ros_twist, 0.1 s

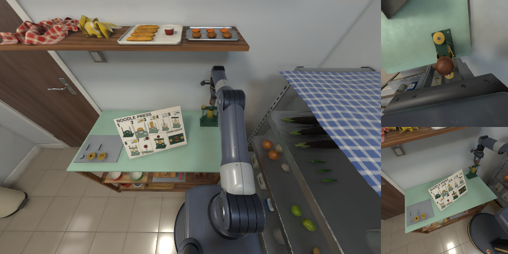R 737 -7 236, 1 0 -100, 100 3 1, 58. Base. Head 0 52. Camera 18 154 849, 62 0 -79, 0 -100 0

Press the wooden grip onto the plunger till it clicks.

twist: {linear: {x: -0.038, y: -0.019, z: 0.159}, angular: {x: 0.00, y: 0.00, z: 0.00}}
gripper: {position: 0.090}
cmd_vel: {linear: {x: 0.000, y: 0.000}, angular: {z: 0.00}}
head: {pan: 0.00, tilt: 0.00}
